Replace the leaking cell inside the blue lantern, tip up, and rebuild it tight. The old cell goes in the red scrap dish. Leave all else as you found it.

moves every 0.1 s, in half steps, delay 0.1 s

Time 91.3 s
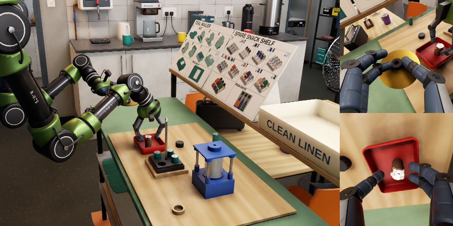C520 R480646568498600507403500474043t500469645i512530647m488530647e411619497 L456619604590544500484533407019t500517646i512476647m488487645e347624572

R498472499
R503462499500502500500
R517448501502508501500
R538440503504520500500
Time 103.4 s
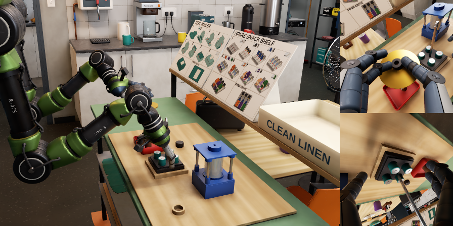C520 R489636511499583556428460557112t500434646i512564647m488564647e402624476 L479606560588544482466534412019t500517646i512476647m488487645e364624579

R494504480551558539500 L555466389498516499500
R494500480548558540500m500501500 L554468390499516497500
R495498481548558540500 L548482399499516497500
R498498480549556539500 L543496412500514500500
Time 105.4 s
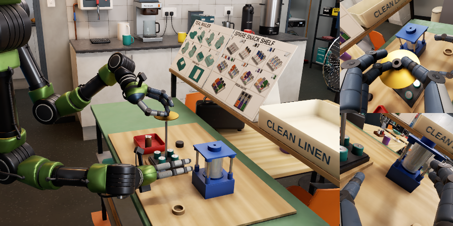C520 R504639491582514556555450433118t500432645i512567647m488567647e386624476 L496604528585544469453534419019t500517646i512476647m488487645e385619572

R541534491551542544500
R539534495546538540500
R531528498535530530500
R520520500524520521500
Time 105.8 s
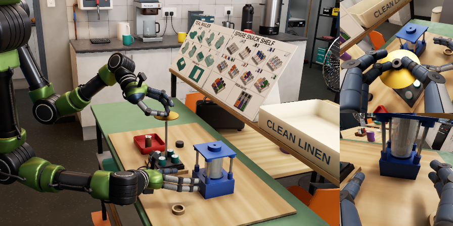C520 R512646489589523539543487411118t500432645i512567647m488567647e386624475 L496604528585544469453534419019t500517646i512476647m488487645e385619572

R510510502512512512500
hold
R499498502502502501500
hold
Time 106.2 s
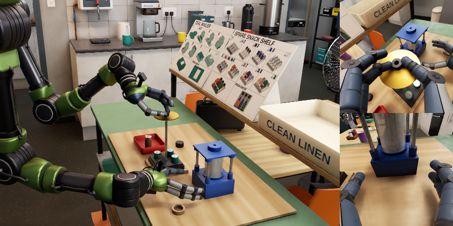C520 R515649488590528533535500406118t500432645i512567647m488567647e387624475 L496604528585544469453534419019t500517646i512476647m488487645e385619572

R497498501
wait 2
L497500503
L498504504
L498508504
L497510501
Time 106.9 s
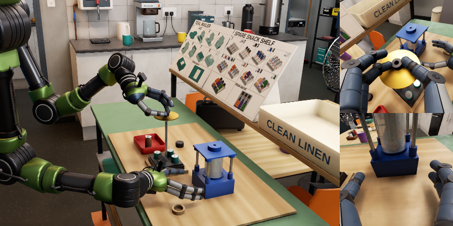C520 R515649488590528533535500406118t500432645i512567647m488567647e387624475 L496604529585544469453534419019t500517646i512476647m488487645e384619572

L497512501
L497512501
L497512501
L497512501
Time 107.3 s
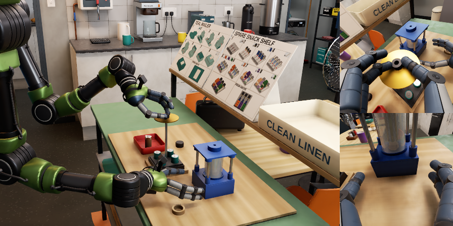C520 R515649488590528533535500406118t500432645i512567647m488567647e387624475 L496606529585544469453534419019t500517646i512476647m488487645e383620573

L497512501
L497512501
L497510501
L497508501
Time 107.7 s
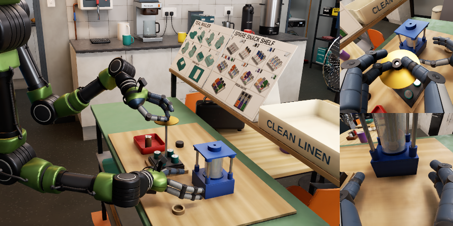C520 R515649488590528533535500406118t500432645i512567647m488567647e387624475 L496609529584544469453534419019t500517646i512476647m488487645e382620573

hold
hold
hold
R505500504 L496508500
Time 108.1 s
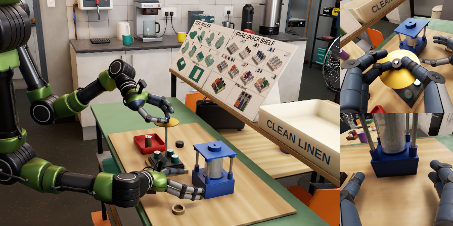C520 R515649488590528533535500406118t500432645i512567647m488567647e387624475 L496610529585544469453534419019t500517646i512476647m488487645e382620573

R514504508 L496518500
R527506514498500499500 L496538500
R534508517 L497556501
R539508517 L497572501
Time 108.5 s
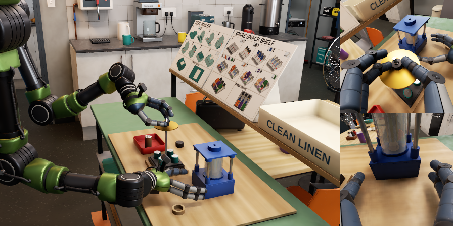C520 R518650490590528533535500406118t500432645i512567647m488567647e389624474 L496614529584544469453534419019t500517646i512476647m488487645e380621573

R537506516 L497580501
R538504514 L497584501
R536502513 L496582500
R533500514 L496572500
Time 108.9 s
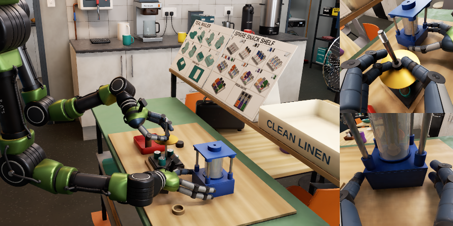C520 R525651493590528533535500406118t500432645i512567647m488567647e395624473 L496628529585544469453534419019t500517646i512476647m488487645e376622574

R526500511 L496560500
R515500506 L497544501
L497530501
hold
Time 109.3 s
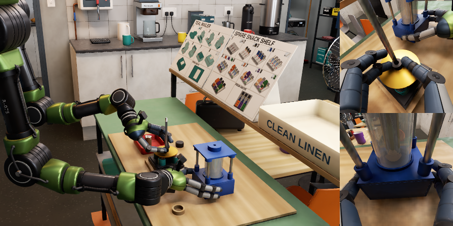C520 R529651494590528533535500406118t500432645i512567647m488567647e400624473 L496638528585544469453534418019t500517646i512476647m488487645e373623574

R499498502
L497500501
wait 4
R497498501
hold
hold
R496498500t500510500i500491500m500491500 L497498501t500497499m500505498
R496500500501500498500t500513500i500488500m500488500 L497496501t500501500m500501500
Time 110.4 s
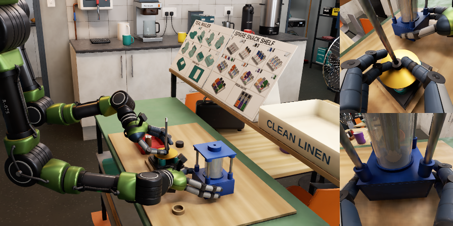C520 R529651494590528533535500406118t500432645i512567647m488567647e400624472 L495639528585544469453534418019t500517646i512476647m488487645e372623574

Rt500513500i500488500m500488500 L489488504t500502500i500498500m500499500
Rt500504501i500497501m500497501 L481478509t500503500i500497500m500497500
Rt500517501i500488501m500488501 L462462516500498500500t500503500i500495500m500496500
Rt500535498i500474500m500474500 L451454527498494504500t500510500i500491500m500490501
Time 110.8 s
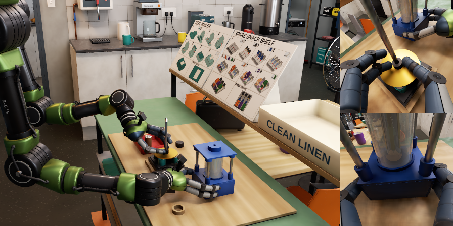C520 R529652494590527533535500406098t500442645i512557647m488557647e400624473 L494638529584544469453534419023t500519646i512474647m488485645e371623575

Rt500546493i500465498m500465498 L460458548492478518500t500511499i500492500m500488501
Ri500465498m500465498 L480472566487462536500i500496500m500489501
Rt500546491i500461496m500461496 L504486576481450549500i500502500
L519500576480444552500
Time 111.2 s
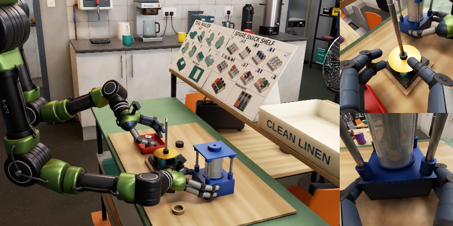C520 R529652494590527533535500406093t500446645i512556647m488556647e400624473 L488631536583551476459526413043t500530646i512467647m488474646e367624576

L531508574481440555500i500503500
L537514571481440555500
L544518565481438555500
L549522563481438555500
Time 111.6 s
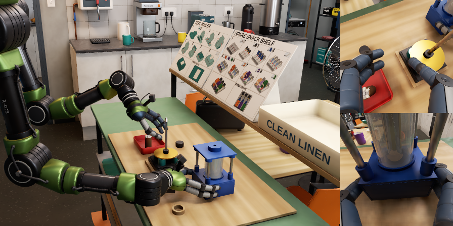C520 R529652494590527533535500406093t500446645i512556647m488556647e400624473 L492633549568573495486506401044t500531645i512469647m488471646e376622576

L553524560481438555500
L553524558481440553500
L554524556481440553500
L552524555482440551500
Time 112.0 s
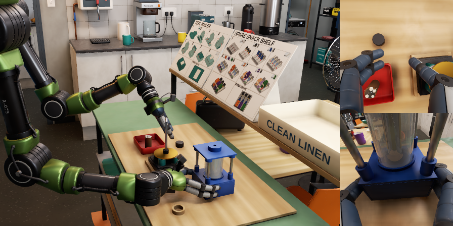C520 R529652494590527533535500406093t500446645i512556647m488556647e400624473 L501638560541591505522495403044t500531645i512470647m488471646e393616577

L547524553481442549500
L538524547484448543500
L525520537488462532500
L513512525493474521500
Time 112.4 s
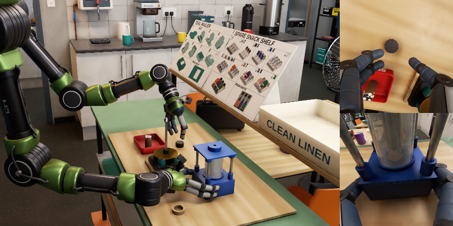C520 R529652494590527533535500406093t500446645i512556647m488556647e400624473 L509643569510599503554497416044t500531645i512470647m488471646e409607580

L505506513497486512500
hold
hold
hold
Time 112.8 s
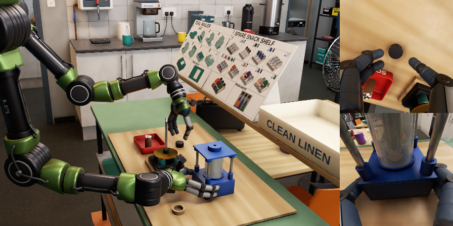C520 R529652494590527533535500406093t500446645i512556647m488556647e400624473 L510645572500600500564500423044t500531645i512470647m488471646e414603581

hold
L499512502t500498500i500502500m500501500
L499524502t500493499i500506499m500505499
L498536504498500499500t500498500i500502500m500502500
L497542503t500493498i500506498m500506499
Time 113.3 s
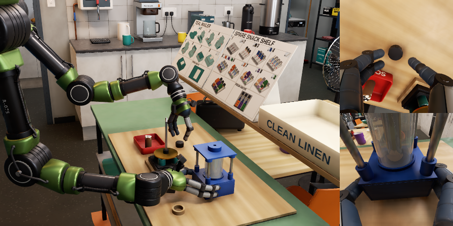C520 R529652494590527533535500406093t500446645i512556647m488556647e400624473 L511647572500600500564500423040t500529645i512472647m488472646e414603581

L497540501t500501500i500499500m500500501
L497532501t500502501i500499501
L498518499i500498501
Lm500499500
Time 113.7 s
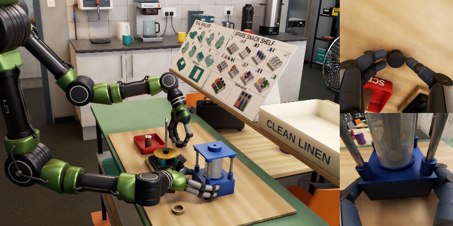C520 R529652494590527533535500406093t500446645i512556647m488556647e400624473 L511653573500600500564500423036t500527645i512474646m488474647e413604581

hold
L497500501
hold
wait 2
Lt500495500i500504500m500504500
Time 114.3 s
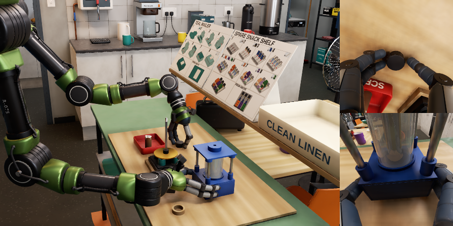C520 R529652494590527533535500406093t500446645i512556647m488556647e400624473 L511655573500600499564499423038t500528646i512473647m488473647e413604581

Li500505500m500505500
Lt500495500i500505500m500505500
Lt500495500i500505500m500505500
Lt500495500i500505500m500505500
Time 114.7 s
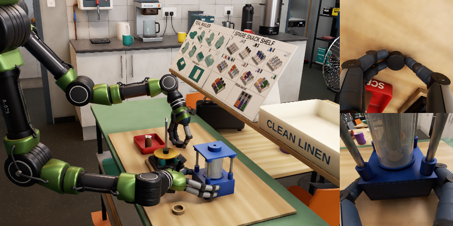C520 R529652494590527533535500406093t500446645i512556647m488556647e400624473 L511655573500600500564500423029t500523646i512478647m488478647e413604581

Lt500496499i500503499m500503499
Lt500492497i500505498m500507498
Lt500486494i500509496m500512495
Li500509497
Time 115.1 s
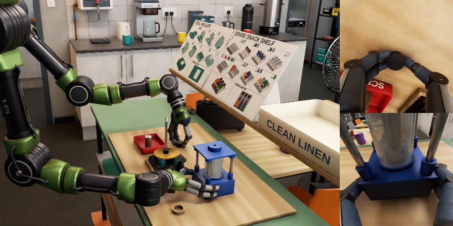C520 R529652494590527533535500406093t500446645i512556647m488556647e400624473 L511655573500600500564500423023t500520645i512481646m488479647e413604581

Lt500487495i500510497m500514496
R497496501
R497492501 Lt500492497i500507498m500510497
R497486501 Lt500492498
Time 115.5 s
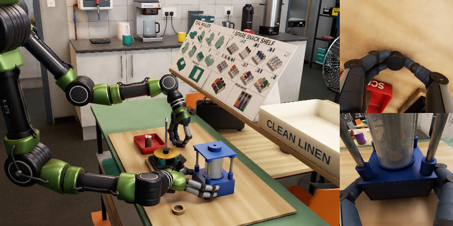C520 R529652494590527533535500406093t500446645i512556647m488556647e400624473 L511655573500600500564499423022t500519644i512481646m488480647e413604581

R497480501 L497492501
R497478501 L497486501i500506498
L497482501
L496482500
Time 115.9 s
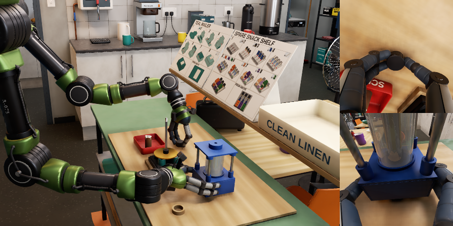C520 R529649494590527533535500406093t500446645i512556647m488556647e399624473 L511654573500600500564499423022t500520645i512482646m488480646e413604581

R496492500 L496486500
hold
hold
hold
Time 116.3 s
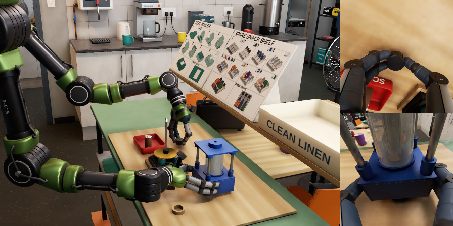C520 R529649494590527533535500406093t500446645i512556647m488556647e399624473 L511652573500600500564500423022t500520645i512482646m488480646e413604581

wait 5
R497494501 L497494501
R497486501e504488500 L497486501e502486501
R497474501e504476500 L499474502e502474501
R497460501e504462500 L497462501e502460501
R497448501e504454500 L497450501e502452501
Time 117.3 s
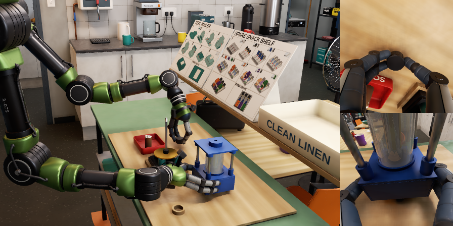C520 R529647494590527533535500406093t500446645i512556647m488556647e399623473 L511650573500600500564499423022t500520645i512482646m488480646e413602581

R497436501e503450499 L497438501e504446502
R497434501e503448499 L497436501e504446500
R497438501e503448499 L497440501e504446502
R497442501e503448499 L497444501e502446501
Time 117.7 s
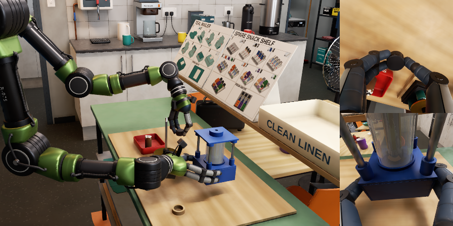C520 R529637494590527533535500406093t500446645i512556647m488556647e399615473 L511641573500600500564499423022t500520645i512482646m488480646e413594581

R497446501e504448500 L497448501e502446501
R496446500e503448499 L497448501e502446501
R496444500e503448499 L496446500e502446501
R496446500e503448499 L496446500e502446501
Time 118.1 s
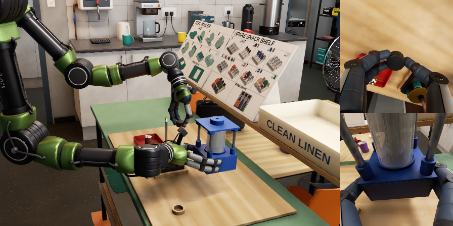C520 R529628494590527533535500406093t500446645i512556647m488556647e399606473 L511632573500600500564499423022t500520645i512482646m488480646e413585581

R497444501e504448500 L496446500e502446501
R497446501e504448500 L497446501e502446501
R497446501e504448500 L497448501e502446501
R497444501e504448500 L497446503e502446501
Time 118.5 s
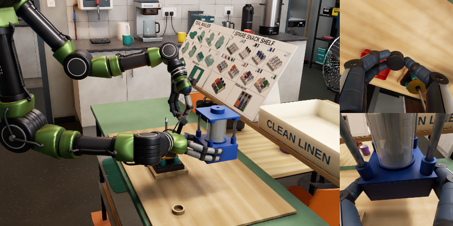C520 R529620494590527533535500406093t500446645i512556647m488556647e399597473 L511623573500600500564499423022t500520645i512482646m488480646e413576581

R497446501e504448500 L497448503e502446501
R497446501e504448500 L497448501e502446501
R496446500e504448500 L497448501e502446501
R496446500e503448499 L497448501e503446499
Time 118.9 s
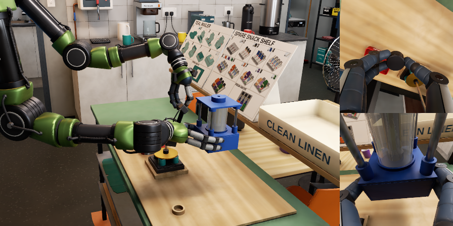C520 R529611494590527533535500406093t500446645i512556647m488556647e399588473 L511614573500600500564499423022t500520645i512482646m488480646e413567581

R496448500e504448500 L497450501e502446501
R497456501e504448500 L496458500e502446501
R497468501e504458500 L496468500i500505499m500510497e502458501
hold
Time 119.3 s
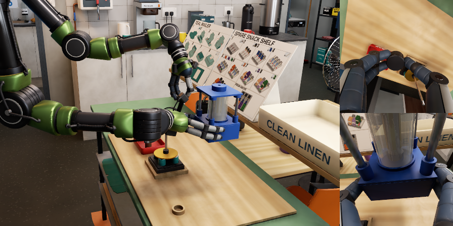C520 R529603494590527533535500406093t500446645i512556647m488556647e399579473 L511606573500600500564500423022t500520645i512482646m488480646e413559581

L497492501
hold
hold
hold
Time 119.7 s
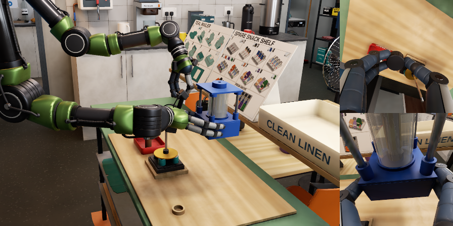C520 R529601494590527533535500406093t500446645i512556647m488556647e399576473 L511604573500600500564500423022t500520645i512482646m488480646e413556581

R495494502
R491494507 Lt500490496i500506498m500511496
R484494511 Lt500489496
R473496521
R460496533 Li500507498m500512496
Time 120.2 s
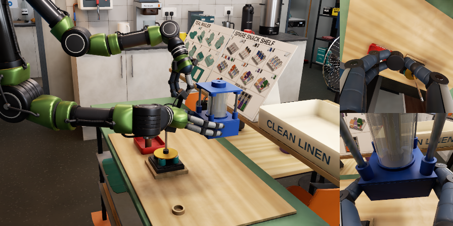C520 R528601495590527533535500406093t500446645i512556647m488556647e398576473 L511604573500600500564500423022t500520645i512482646m488480646e413556581

R444496548501500498500
R431492559
R421492566
R416492573501502498500
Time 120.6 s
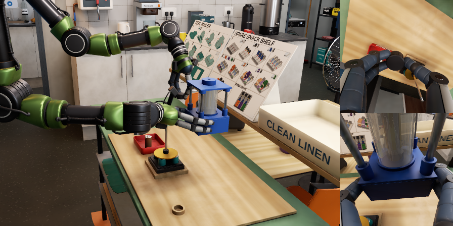C520 R520601502590527533534500406093t500446645i512556647m488556647e390577474 L511604573500600500564500423022t500519645i512482646m488480646e413556581

R414494574
R414494574
R417494571
R421496566502500496500
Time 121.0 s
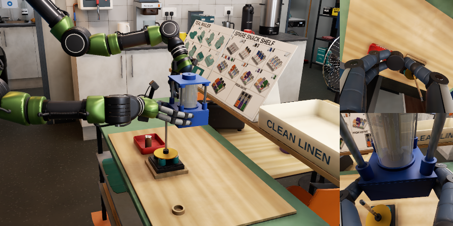C520 R506600514591527532533500406093t500446645i512556647m488556647e375575472 L511604573500600500564500423022t500519645i512482646m488480646e413556581

R429502559
R438512552
R456526536
R473540521
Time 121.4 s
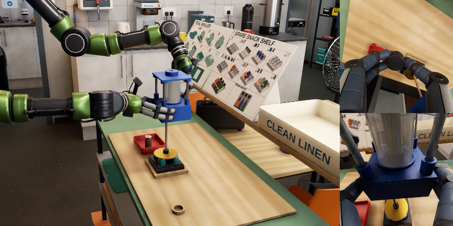C520 R494601525591526532533500406093t500446645i512556647m488556647e367573466 L511604573500600499564499423022t500519645i512482646m488480646e413556581

R487548510
R495548502
R497540501
R498530499
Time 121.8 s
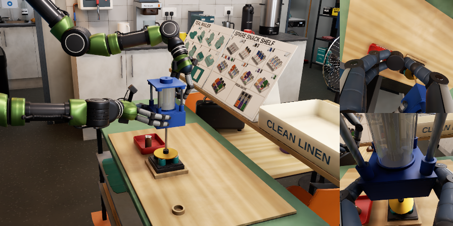C520 R491609527591526532533500406093t500446645i512556647m488556647e367573465 L511604573500600499564499423022t500519645i512482646m488480646e413556581

R496518500
R496508500
hold
R497498501500500500500
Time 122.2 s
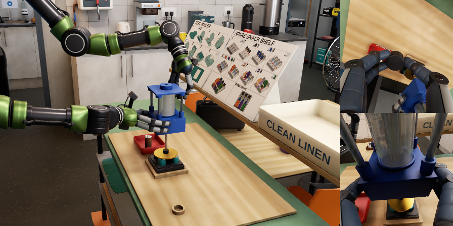C520 R491613527591526532533500406093t500446645i512556647m488556647e368573465 L511604573500600499564499423022t500519645i512482646m488480646e413556581

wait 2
R498498499
R497498497500498500500
R497502497
R497506497
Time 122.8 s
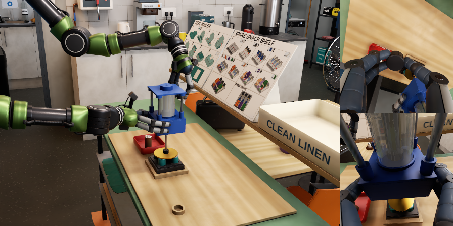C520 R491613527591526532534500406093t500446645i512556647m488556647e368573465 L511604573500600499564499423022t500519645i512482646m488480646e413556581

R496510498
R498512499
R497512501
R497510501
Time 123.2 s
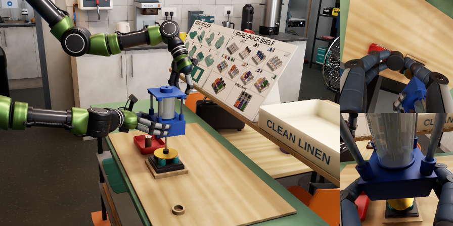C520 R491616527591526533534500406093t500446645i512556647m488556647e368573466 L511604573500600499564499423022t500519645i512482646m488480646e413556581

R497510501
R497510501
R498510499
R498510499
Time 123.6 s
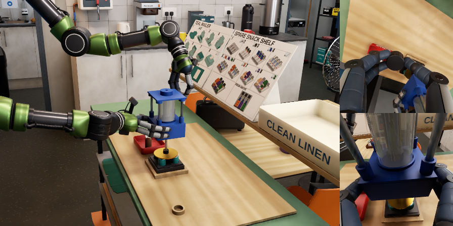C520 R491618527591526533534500406093t500446645i512556647m488556647e369574466 L511604573500600499564499423022t500519645i512482646m488480646e413556581

R496508498
R496504500
hold
hold
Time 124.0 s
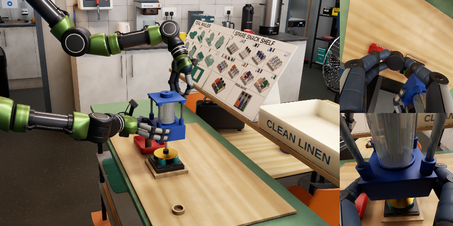C520 R491619527591526533534500406093t500446645i512556647m488556647e369574466 L511604573500600499564499423022t500519645i512482646m488480646e413556581

R497498501
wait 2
R498506499
R498516499
R496534498
R496550500 Lt500490497m500513495
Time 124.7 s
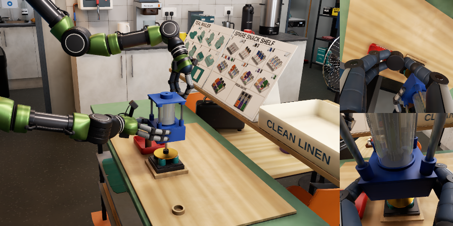C520 R491621527591526533534500406093t500446645i512556647m488556647e370574467 L511604573500600499564499423022t500519645i512482646m488480646e413556581

R497562501
R497568501
R497570501
R498568499
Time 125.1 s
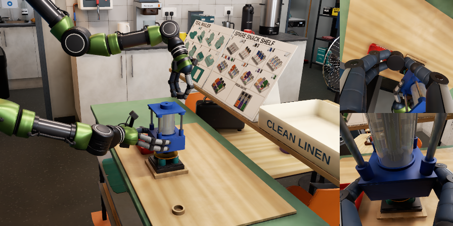C520 R491631527591526533534500406093t500446645i512556647m488556647e374575468 L511604573500600499564499423022t500520645i512482646m488480646e413556581

R497558501
R497544501 Lt500489497i500507498
R496532500 Lt500488496
R498520499
